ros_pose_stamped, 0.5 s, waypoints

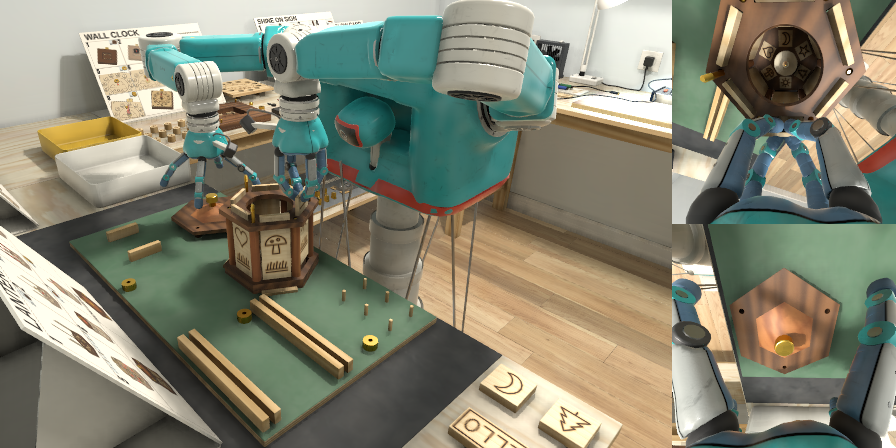R 367 -193 87, -1 0 -100, 72 -69 -1, 126, tips 0 -94 108, 94 0 109, 0 92 111, -94 0 109. L 353 78 169, 0 3 -100, -26 -97 -3, 6, tips 0 9 121, 10 0 122, 0 -10 122, -9 0 122. Base. Camera 836 662 524, -61 -63 -48, -73 68 2
right_pose: {position: {x: 0.3665, y: -0.1930, z: 0.0867}, orientation: {x: -0.919, y: -0.393, z: 0.006, w: 0.001}}
right_gripper: {position: 0.1261}
right_thumb: {thumb_x: 0.0000, thumb_y: -0.0935, thumb_z: 0.1084}
right_index: {index_x: 0.0944, index_y: 0.0000, index_z: 0.1093}
right_middle: {middle_x: 0.0000, middle_y: 0.0921, middle_z: 0.1105}
right_ring: {ring_x: -0.0943, ring_y: 0.0000, ring_z: 0.1092}
left_pose: {position: {x: 0.3527, y: 0.0783, z: 0.1693}, orientation: {x: -0.991, y: 0.129, z: 0.000, w: 0.015}}
left_gripper: {position: 0.0056}
left_thumb: {thumb_x: 0.0000, thumb_y: 0.0093, thumb_z: 0.1214}
left_index: {index_x: 0.0096, index_y: 0.0000, index_z: 0.1222}
left_middle: {middle_x: 0.0000, middle_y: -0.0097, middle_z: 0.1220}
left_ring: {ring_x: -0.0093, ring_y: 0.0000, ring_z: 0.1219}
base: {forward: 0.0000, left: 0.0000, turn_left: 0.000}

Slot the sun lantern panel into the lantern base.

right_pose: {position: {x: 0.3667, y: -0.1925, z: 0.0809}, orientation: {x: -0.922, y: -0.388, z: 0.006, w: 0.000}}
right_thumb: {thumb_x: 0.0000, thumb_y: -0.0936, thumb_z: 0.1083}
right_index: {index_x: 0.0948, index_y: 0.0000, index_z: 0.1087}
right_middle: {middle_x: 0.0000, middle_y: 0.0940, middle_z: 0.1088}
right_ring: {ring_x: -0.0946, ring_y: 0.0000, ring_z: 0.1088}
left_pose: {position: {x: 0.3532, y: 0.0782, z: 0.1651}, orientation: {x: -0.992, y: 0.129, z: -0.001, w: 0.014}}
left_gripper: {position: 0.0000}
left_thumb: {thumb_x: 0.0000, thumb_y: -0.0076, thumb_z: 0.1105}
left_index: {index_x: -0.0164, index_y: 0.0000, index_z: 0.1032}
left_middle: {middle_x: 0.0000, middle_y: 0.0153, middle_z: 0.1040}
left_ring: {ring_x: 0.0166, ring_y: 0.0000, ring_z: 0.1029}
